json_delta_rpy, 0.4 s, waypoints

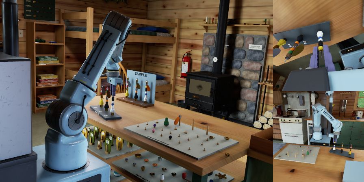R 478 277 130, 2 -1 -100, -26 -96 1, 12. Base. Camera -427 -871 432, 67 72 -19, 74 -67 6

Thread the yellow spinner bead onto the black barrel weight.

{"arm": {"position": {"x": 0.1, "y": 0.0, "z": 0.2}, "grip": 0.38}, "base": {"forward": 0.0, "left": 0.2, "turn_left": 0.0}}
